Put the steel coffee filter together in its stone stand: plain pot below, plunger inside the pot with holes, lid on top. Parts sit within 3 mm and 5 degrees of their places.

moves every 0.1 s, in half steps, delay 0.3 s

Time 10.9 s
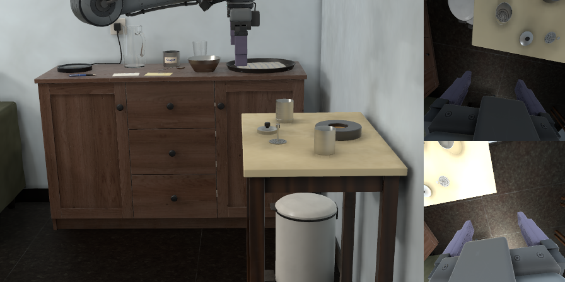C516 R516562635500600500496500400094e436522594 L517565755500600500496500400094e437523716

hold
B500498495
B501494483
B502489467
B502483452
B502479440
B502477434
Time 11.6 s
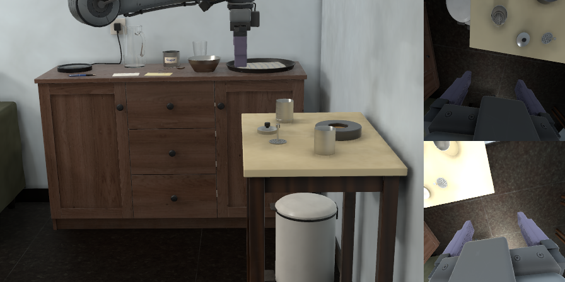C516 R516562632500600500494500400094e435521593 L520565752500600500494500400094e438523714

B503477432
B503477435
B503480442
B502484454
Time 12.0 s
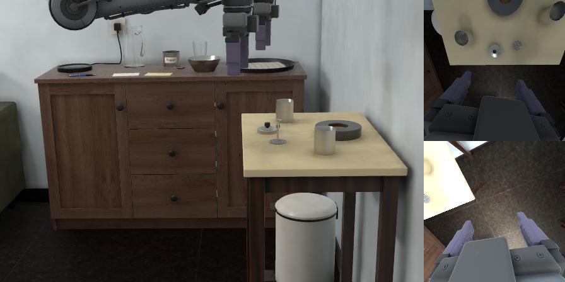C516 R512562598500600500474500403094e426522579 L539565716500600500474500403094e451523698

B502489468
B501495484
hold
hold
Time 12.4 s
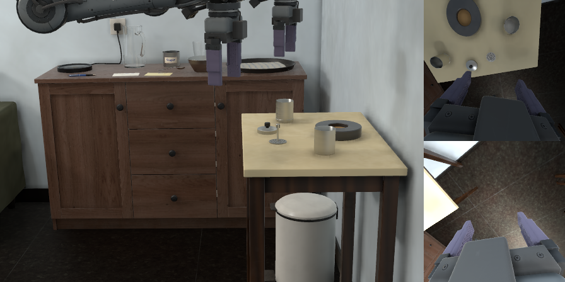C516 R504562572500600500459500409094e415522566 L550565683500600500459500409094e460523679

hold
hold
hold
hold
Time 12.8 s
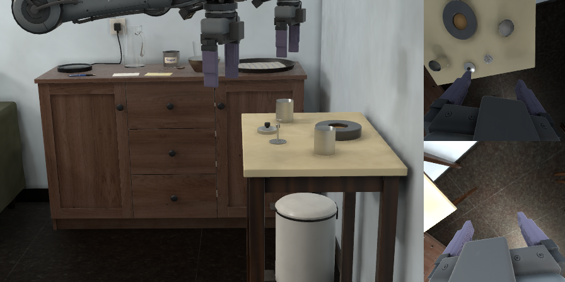C516 R503562571500600500457500410094e413522565 L551565681500600500457500410094e461523676

R500502500 L500502500
R500510500e500510500 L500510500e500510500
R500522500e500522500 L500522500e500522500
R500534500e500534500 L500534500e500534500
